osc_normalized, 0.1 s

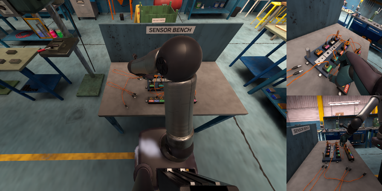R 544 126 199, 29 13 -95, 28 -96 -4, 10, tips 15 29 124, 16 65 125, 7 43 74, -10 40 66, -22 39 59. Base. Head 0 57. Camera 11 154 763, 54 0 -84, 0 -100 0

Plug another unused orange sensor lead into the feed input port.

[-0.025, 0.082, 0.004, -0.039, 0.090, 0.051, 0.78, 0.000, 0.000, 0.000, 0.000, 0.000, 0.000, 0.000, 0.000, 0.000, 0.000, 0.000, 0.000, 0.000, 0.000, 0.000, 0.000, 0.000, 0.000, 0.000, 0.000]
